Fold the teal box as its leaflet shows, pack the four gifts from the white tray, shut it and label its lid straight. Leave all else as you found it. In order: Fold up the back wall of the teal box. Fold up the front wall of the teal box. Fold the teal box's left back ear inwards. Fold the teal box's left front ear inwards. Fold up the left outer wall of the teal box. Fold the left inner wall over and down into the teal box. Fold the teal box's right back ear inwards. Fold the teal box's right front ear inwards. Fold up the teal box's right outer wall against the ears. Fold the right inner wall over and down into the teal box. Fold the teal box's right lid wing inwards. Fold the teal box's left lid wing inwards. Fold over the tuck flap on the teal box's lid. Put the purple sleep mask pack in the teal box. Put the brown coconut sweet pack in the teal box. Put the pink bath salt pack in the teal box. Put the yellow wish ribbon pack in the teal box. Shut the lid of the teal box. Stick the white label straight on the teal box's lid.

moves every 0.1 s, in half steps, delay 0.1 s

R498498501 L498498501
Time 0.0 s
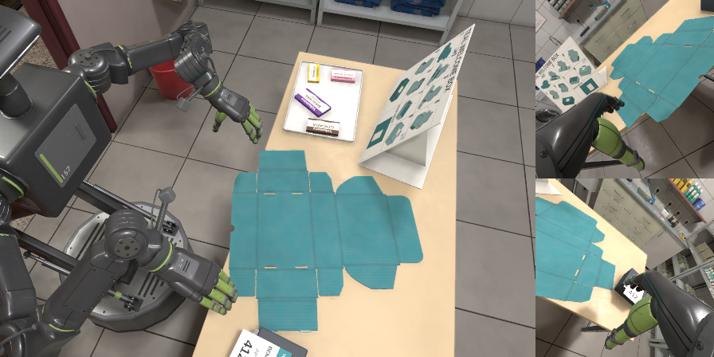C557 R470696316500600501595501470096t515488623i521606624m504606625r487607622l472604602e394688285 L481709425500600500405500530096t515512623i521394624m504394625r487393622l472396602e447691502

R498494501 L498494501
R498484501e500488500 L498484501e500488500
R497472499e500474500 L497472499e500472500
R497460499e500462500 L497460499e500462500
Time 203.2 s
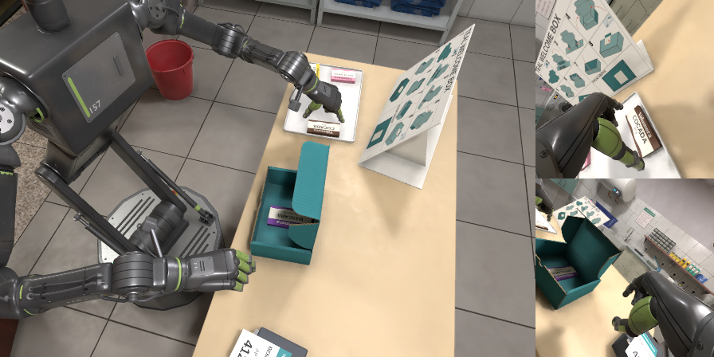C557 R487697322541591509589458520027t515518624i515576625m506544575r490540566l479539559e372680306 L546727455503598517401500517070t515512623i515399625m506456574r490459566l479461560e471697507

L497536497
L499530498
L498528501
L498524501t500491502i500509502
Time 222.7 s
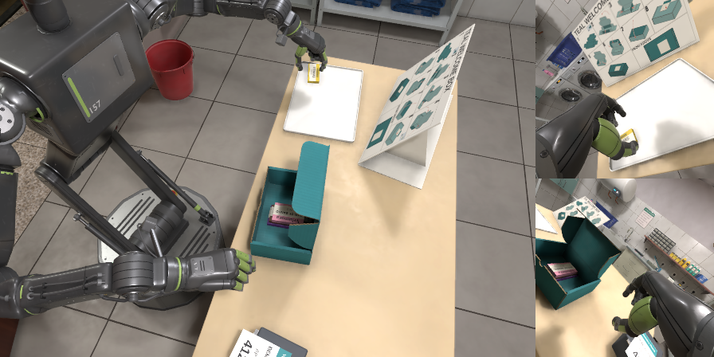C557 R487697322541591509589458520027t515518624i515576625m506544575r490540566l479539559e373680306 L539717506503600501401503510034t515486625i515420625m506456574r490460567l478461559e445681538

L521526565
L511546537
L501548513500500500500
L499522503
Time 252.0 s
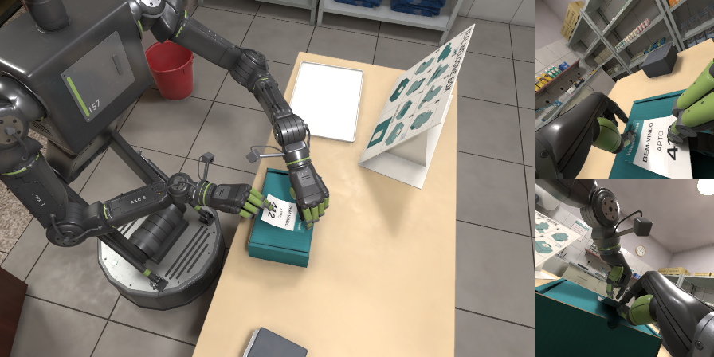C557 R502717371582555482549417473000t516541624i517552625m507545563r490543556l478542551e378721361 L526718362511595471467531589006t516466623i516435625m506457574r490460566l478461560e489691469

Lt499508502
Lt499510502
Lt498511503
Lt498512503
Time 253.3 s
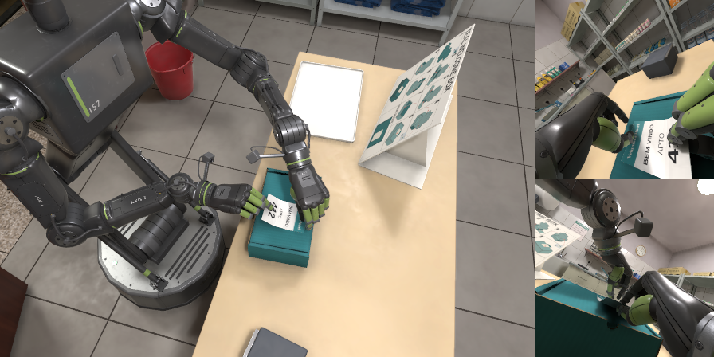C557 R502716371582555482549417473000t517540624i517552625m507545563r490543556l478542551e379721361 L526717361511595470467532589008t515469624i516435625m506457574r490460566l478461560e489691468

R500496496t500499500i500502500 Lt499518502
R499494498t499497500i500503500 Lt499519502
R497494499t498488500i499511500m500500502r500498504l500498504 Lt499519502
R493494499t497486500m500499507r500499504l500499503 Lt499520502
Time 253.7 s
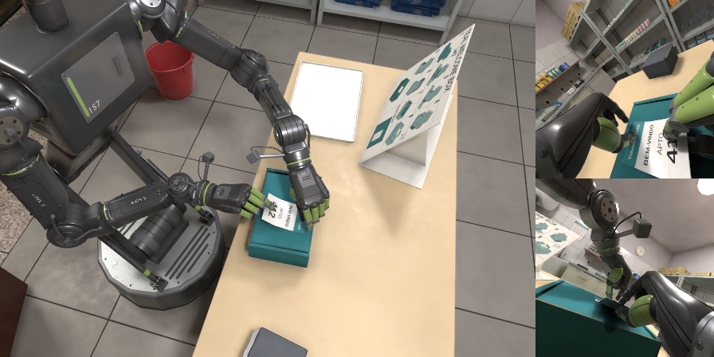C557 R502715370582555482549417473000t517537624i517555625m507545563r490543556l478542551e379721361 L526717361511595470467532589009t515469624i516435625m506457574r490460566l478461560e489691468

R489494500t497487499m500499505r500498507l501498506
R488492503t497492499i499504500r500500504l501500503 Lt497519501
R488494503m500499504r500500503l500500503
Rr500500502l500500502 Lt493517501
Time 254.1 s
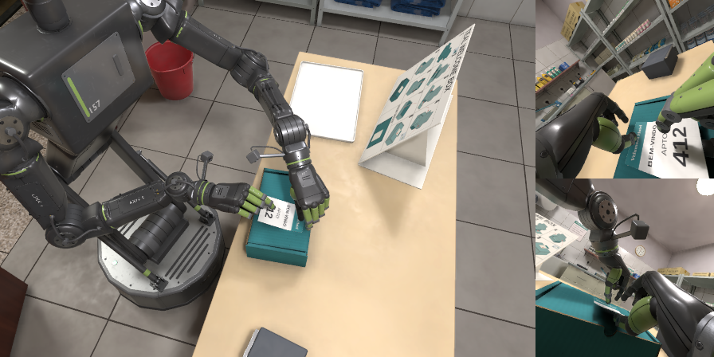C557 R501714370582554482549417473017t515523624i516566625m507544569r490541563l478540557e377721360 L525717361510595470467532589013t519473625i516435625m506457574r490460566l478461560e489691468

Rt498499500r500500502 Lt492516501
Rt499501500m500500502r500500502 Lt491515501
Rl501500501 Lt490515501
Rt499503500m499501502r500499501
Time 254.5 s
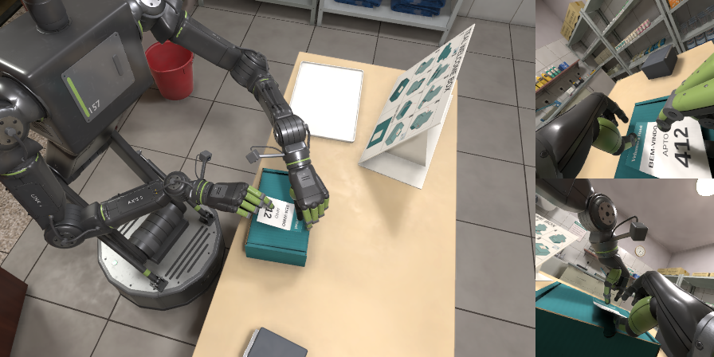C557 R500714370582554482549417473018t515522624i515567625m507542573r490541565l478540559e377721360 L525717361510595470467531589013t519474624i516435625m506457574r490460566l478461560e489691468

Lt489514501
Rt500504500r500499501
Lt490514501
Rt501502500 Lt490513501
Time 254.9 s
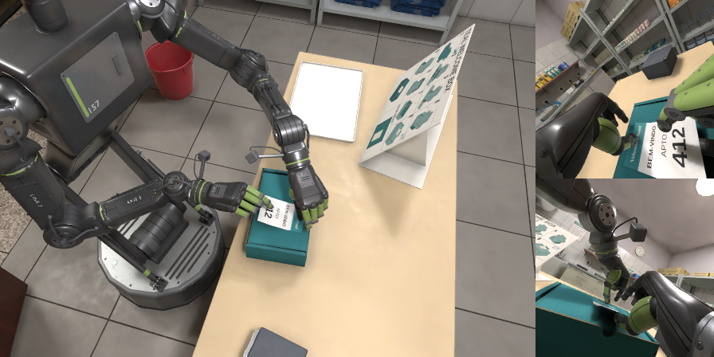C557 R499714370582554482549417473015t514526624i515567625m506543574r490540566l479540559e377721360 L525717361510595470467531589013t516473624i516435625m506457574r490460566l478461560e489691468

R500500500 Lt490513501
R498500501 Lt489513501
R498502501
R498502501
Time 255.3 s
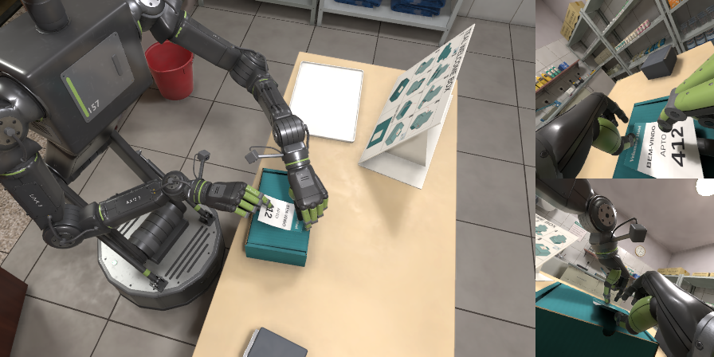C557 R499714371582554482549417473014t515527624i515567625m506543574r490540566l479540559e376721360 L525717361510595470467531589012t515473624i516435625m506457574r490460566l478461560e489691468

R498500501 Lt492513502
Lt495514502
Lt496514502
Lt497514502
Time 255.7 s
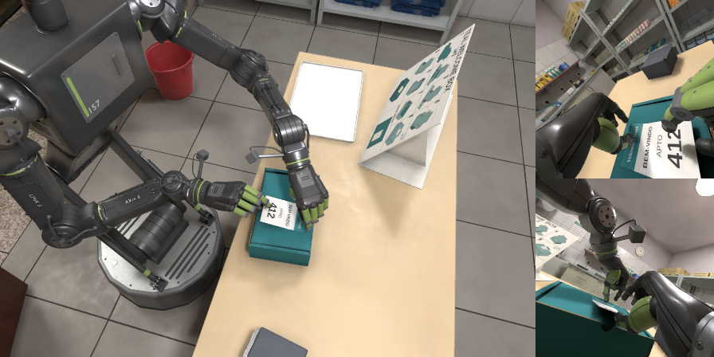C557 R498714371582555482549417473014t515527624i515567625m506543574r490540566l479540559e376721360 L525717361511595470467532589010t511471624i516435625m506457574r490460566l478461560e489691468

Lt498515502
Lt499515501
Lt499515501
R504502498 Lt500515501
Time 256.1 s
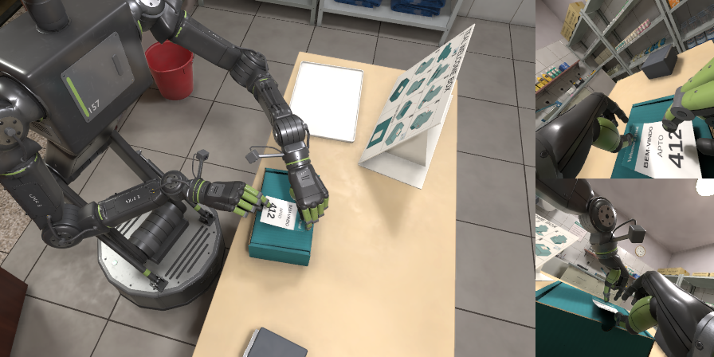C557 R498714371582555482549417473014t515527624i515567625m506543574r490540566l479540559e376721360 L525717361511595470467532589010t512471625i516435625m506457574r490460566l478461560e489691468

Lt500515501
Lt500515502
Lt501515502
Rt501500501
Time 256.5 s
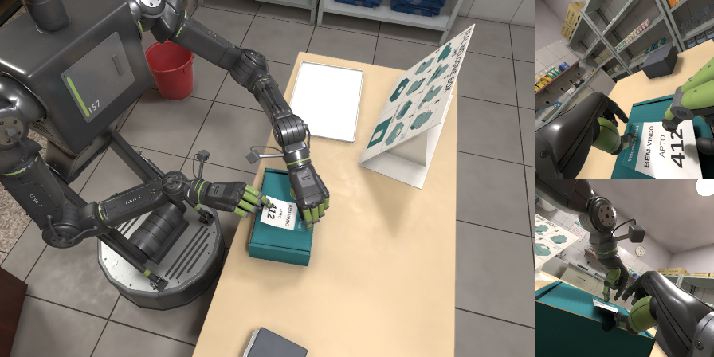C557 R499714371582555482549417473014t515527624i515567625m506543574r490540566l479540559e376721360 L526717361511595470467532589011t513471624i516435625m506457574r490460566l478461560e489691468

Lt501515502
R498500501 Lt501515502
R496500500 Lt502515502
R494500501
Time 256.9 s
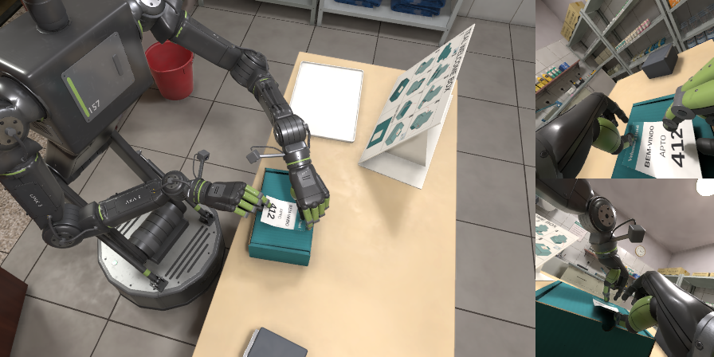C557 R498714371582555482549417473014t515527625i515567625m506543574r490540566l479540559e376721361 L526717361511595470467532589011t514471624i516435625m506457574r490460566l478461560e489691468

R496498500
Lt502515502
hold
Lt502515502
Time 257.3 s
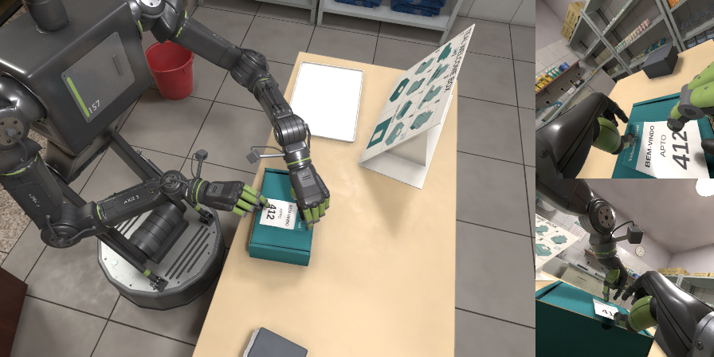C557 R498714371582555482549417473014t515527625i515567625m506543574r490540566l479540559e375721361 L526717361511595470467532589011t514471624i516435625m506457574r490460566l478461560e489691468

Lt502515502
hold
Lt502515502
R499500498 Lt503515502
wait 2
R486494502
R469488498t500495499i500505500e475498487
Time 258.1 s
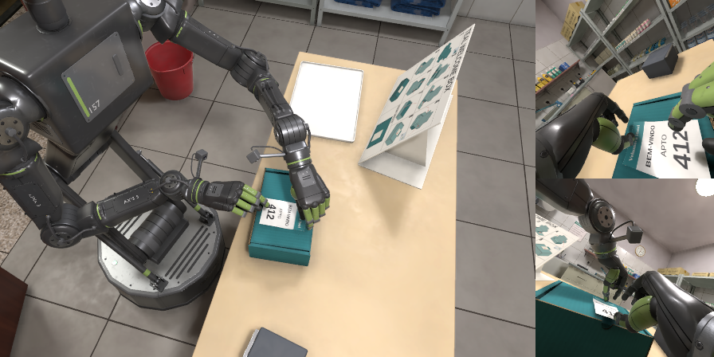C557 R497714371582555482549417473014t515527625i515567625m506543574r490540566l479540559e374721360 L526717362511595470467532589011t515472624i516435625m506457574r490460566l478461560e489691468

R456484473e462492466
R450478443e450486450
R446474425e444478439
R445474421e441472434
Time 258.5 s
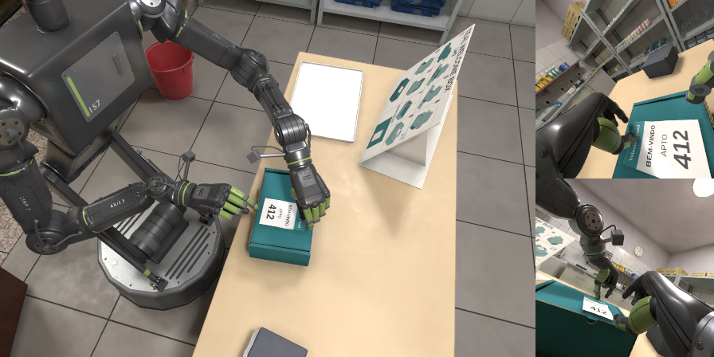C557 R487710363582555482549417473021t515522624i516572625m506543574r490540566l479540559e363718351 L526717362511595470467532589011t515471624i516435625m506457574r490460566l478461560e489691468

R447474421e441464434
R450476428e444462441
R470484456
R491494484 Lt501514502
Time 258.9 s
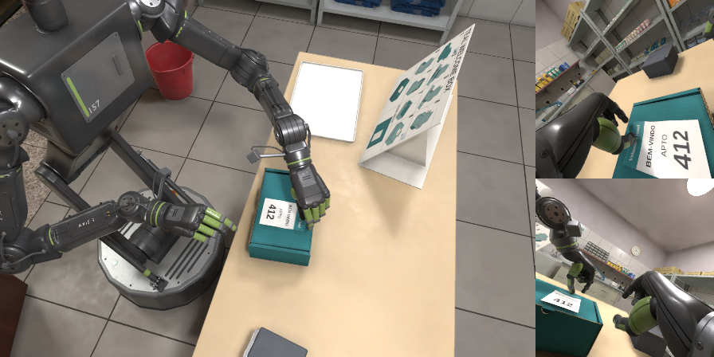C557 R476705348582555482549417473021t515522624i516572625m506543574r490540566l479540559e353711339 L526717362511595471467532589011t515472624i516435625m506457574r490460566l478461560e489691468

hold
R503500501
hold
hold
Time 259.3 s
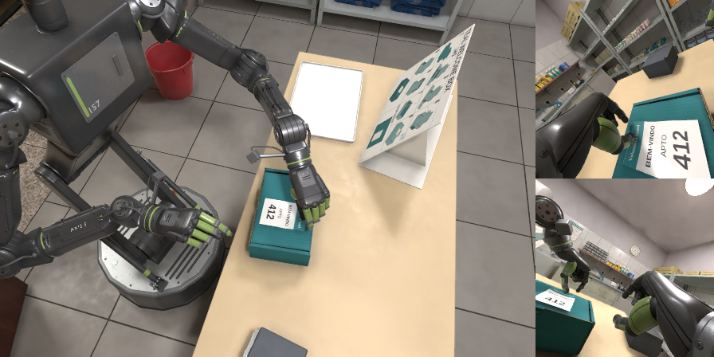C557 R476704347582555482549417473021t515522624i516572625m506543574r490540566l479540559e352711339 L526717362511595471467532589011t515472624i516435625m506457574r490460566l478461560e489691468

hold
R502502499 Lt502514502
hold
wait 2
L495508504
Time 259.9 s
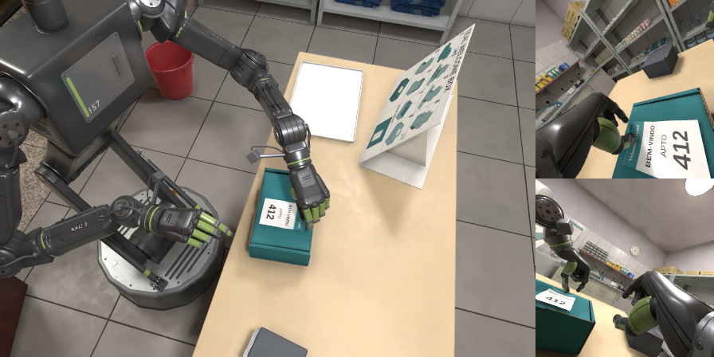C557 R476705347582555482549417473021t515522624i516572625m506543574r490540566l479540559e352711339 L526717362511595471467532589011t515472624i516435625m506457574r490460566l478461560e489691468

L493492505503498501500t501504501i500504500
L488490507507488506500t500497500
L481494510513476510500i500503499
L475494513518472512500t500488497i501507498m500500498r500500498l501500499
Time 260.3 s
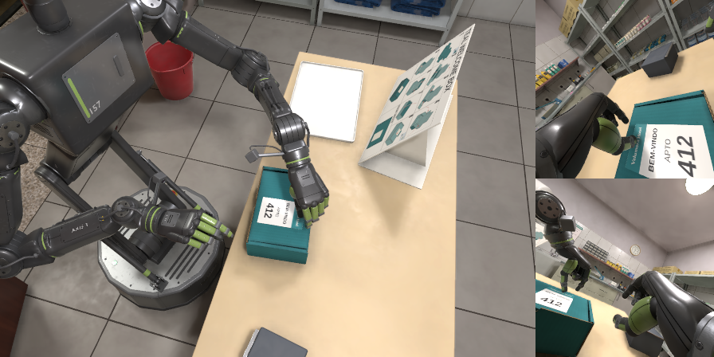C557 R476705347582555482549417473021t515522624i516572625m506543574r490540566l479540559e352711339 L524716363509597476461526588011t516474625i516438626m506457574r490460566l478461560e489691467

L476494515520472511500t500495499i499500500m500499500r500499500l501500500
L478496514518472512500t500496499i500503500m500500499r500500499
L480498513518472512500t500493498i501507498m500500498r500500498l500500498
L479498511518472512500t500489497i502512496m500500497r500500497
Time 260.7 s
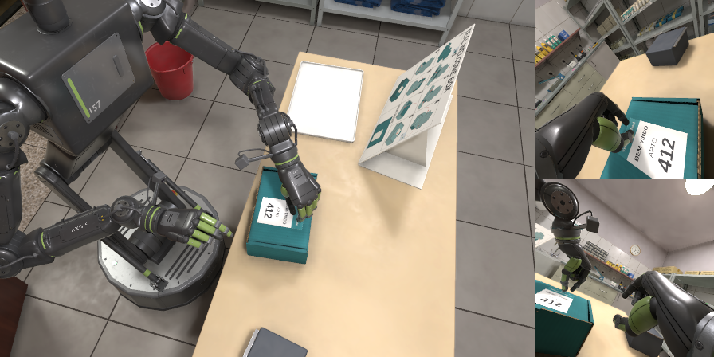C557 R476705347582555482549417473021t515522624i516572625m506543574r490540566l479540559e352711339 L519716366504599491441510580002t516466623i516442625m506456573r490460565l479461559e489691462

R499498503 L481500510517474510500t499503501i499495501m500500502r500500501l500500501
L486510508511486506500m500500502l500500502
L495518504m500500502
L499520503m500500501
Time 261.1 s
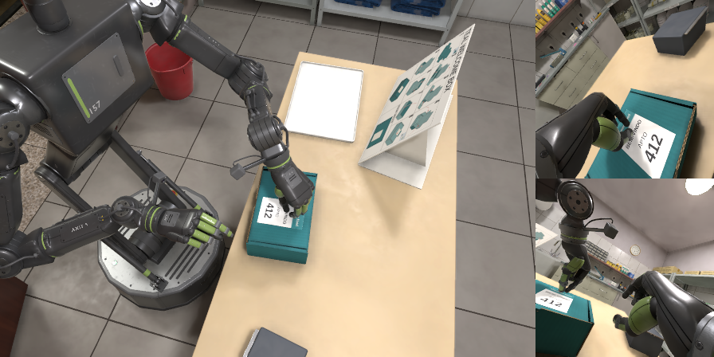C557 R476705347582555482549417473021t515522624i516572625m506543574r490540566l479540559e352711339 L516718368499600501430498571003t515466624i516440625m506456574r490460566l479461559e488691458

L499516503500500500500
L497498503
L491482504
L457480507e501500506
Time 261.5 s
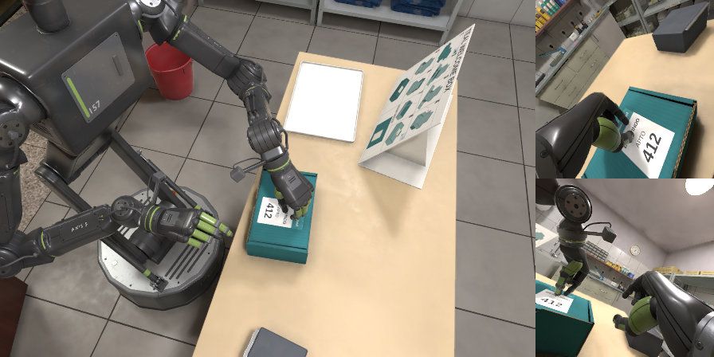C557 R476705347582555482549417473021t515522624i516572625m506543574r490540566l479540559e352711339 L516718368499600501429498571005t515468624i515439625m506456574r490460566l479461560e488691458

L425490513
L442508512
L477516508
L497522503
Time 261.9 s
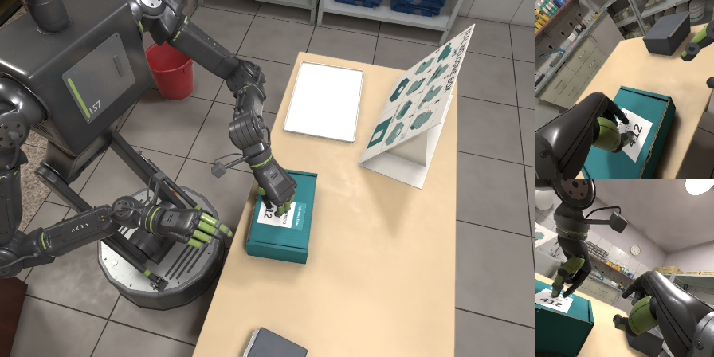C557 R476705347582555482549417473021t515522624i516572625m506543574r490540566l479540559e352711339 L505718370499600501430499571005t515468624i515439625m506456575r490460566l479461560e486694460

L503520501
L501516502
L497516503
Lt501497499i500499500
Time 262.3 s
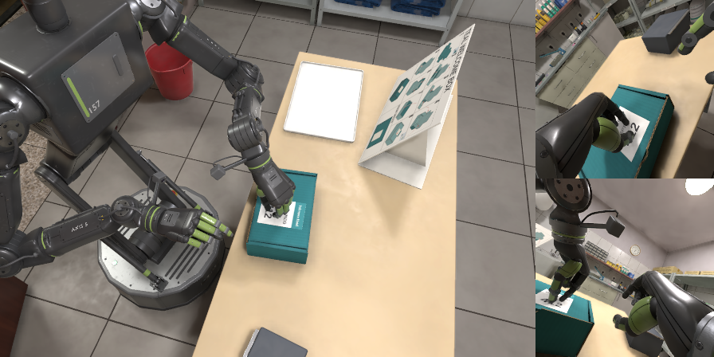C557 R476705347582555482549417473021t515522624i516572625m506543574r490540566l479540559e352711339 L505719370500600500430500571004t515468624i516442624m506456575r490460566l479461560e486694461

Lt501493498i501504499m500500497r500500498l500500498
R500498500t500493500i500507500 L497512503t501489497i501507498r500500497l501500497
R497492493t500481500i500519500 L497492503t501489497i502509497m500500497
R494484485t500471500i500529499 L498466505i501506498m500500498r500500498
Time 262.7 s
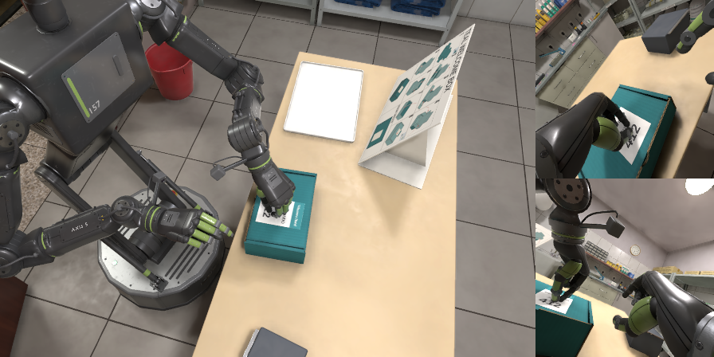C557 R476704346582555482549417473032t515515624i515580626m506543574r490540566l479540559e352711338 L505719370499600501430498571000t516459622i517447623m507456572r490460563l479461557e486694460

R493480483t500473499i500525498 L493436505t500502500i500498500m500500499
R491480484i500515498 L488426512t499509502i498492502m500500502r500500502l500500502
R491482484 L486436534494508496500t499525503i498475503m500501503
R493482483 L488452559491514493500t499536502i498465502m500500502
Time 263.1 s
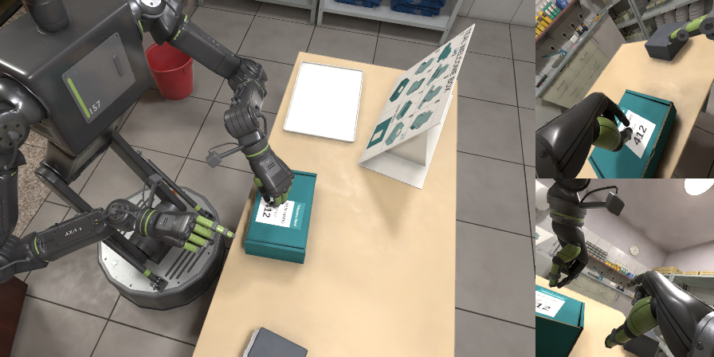C557 R474701342582555482549417473072t515488623i515606624m506543574r490540566l479540559e351708334 L503706373500600499431501573007t515468624i516437625m507456573r490460564l479461558e489691461

R494480485 L491464580488518492500t500541500i499460500m500500502r500500502l500500501
R494480485 L491468586485520491500t500531498i500471498l500500501
R493480483 L490470589485522489500e495488620
R492482482 L490470589485522491500
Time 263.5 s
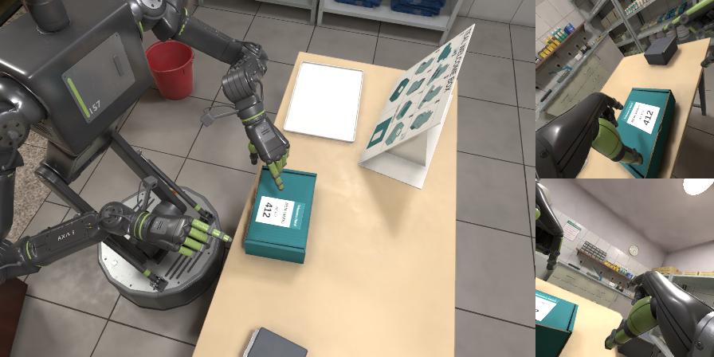C557 R473697338582555482549417473072t515488623i515606624m506543574r490540566l479540559e350705330 L502698390507599488443514581069t515510623i515396624m507457575r490460566l479461559e489690484

R492482482 L490470589485522491500
R492482482 L490472589485520491500
R492482482 L490472589485520491500
R491484484 L491474580488520492500
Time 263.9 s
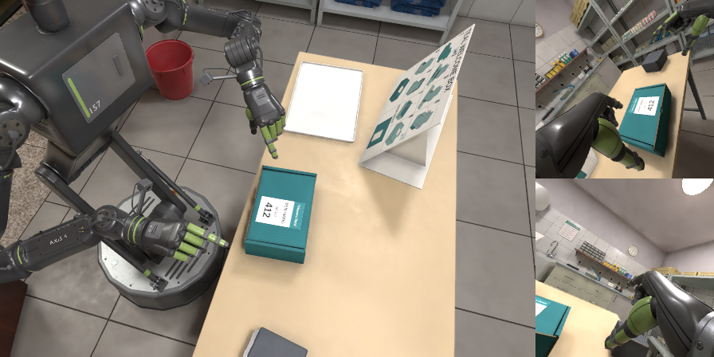C557 R472694334582555482549417473072t515488623i515606624m506543574r490540566l479540559e348701326 L500692409511596475457527586071t515512623i515396624m507457575r490460566l479461560e481681513

R494488492 L493482549491512495500
L498492516
L500498500500502500500
hold
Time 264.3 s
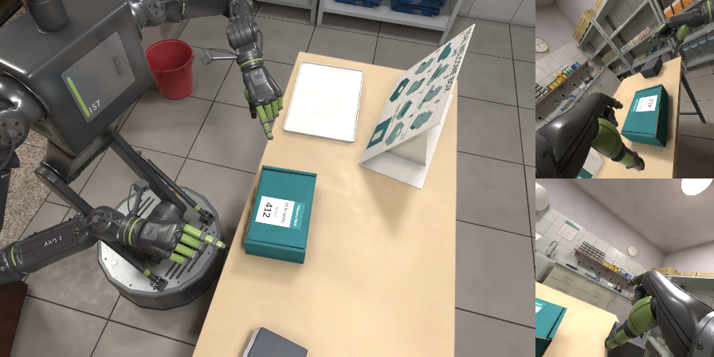C557 R471692333582555482549417473072t515488623i515606624m506543574r490540566l479540559e348700325 L499690415512595471464531588071t515512623i515396624m507457575r490460566l479461560e477673524

hold
hold
hold
R496498500
R496496500e498494494 L501500502
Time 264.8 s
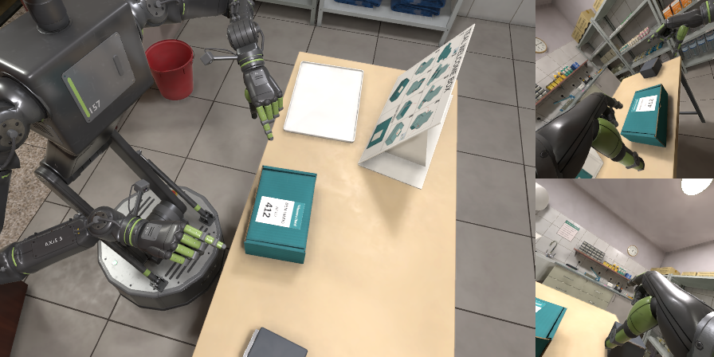C557 R471692333582555482549417473072t515488623i515606624m506543574r490540566l479540559e347700325 L500690415512595471464531588071t515512623i515396624m507457575r490460566l479461560e477673523

Re499494494
hold
hold
hold
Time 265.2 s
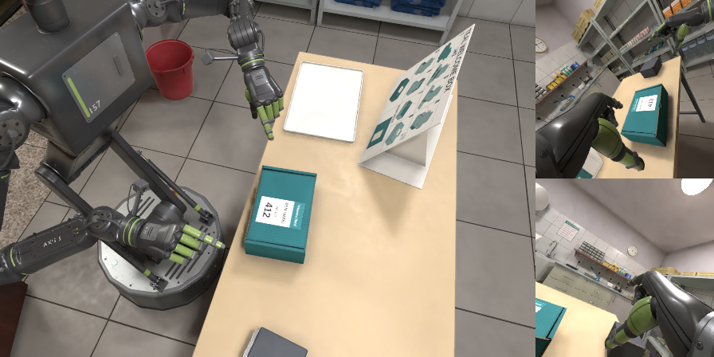C557 R471692333582555482549417473072t515488623i515606624m506543574r490540566l479540559e347699324 L500690416512595471464531588071t515512623i515396624m507457575r490460566l479461560e477673524

hold
hold
hold
hold
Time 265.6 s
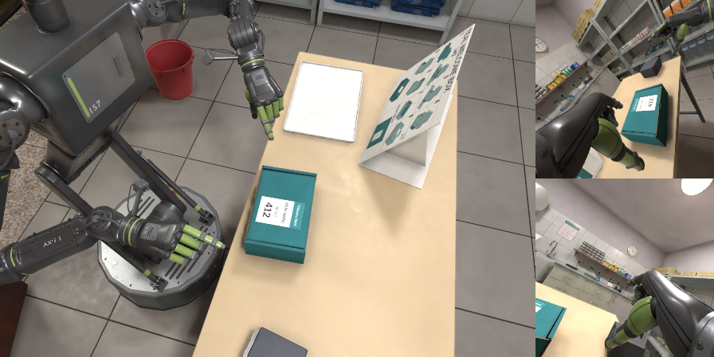C557 R471692333582555482549417473072t515488623i515606624m506543574r490540566l479540559e347699324 L500690416512595471464531588071t515512623i515396624m507457575r490460566l479461560e477673524

hold
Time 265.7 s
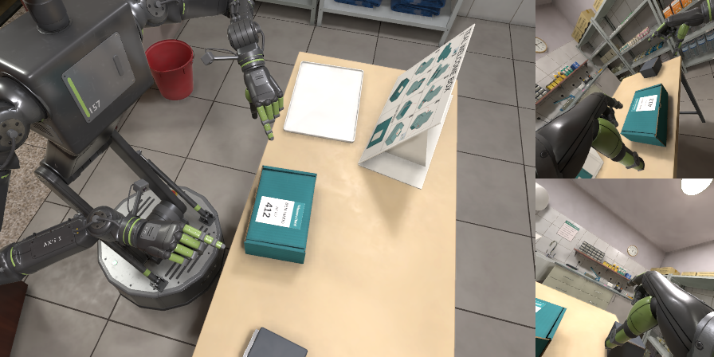C557 R471692333582555482549417473072t515488623i515606624m506543574r490540566l479540559e347699324 L500690416512595471464531588071t515512623i515396624m507457575r490460566l479461560e477673524

hold
hold
hold
hold
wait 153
done
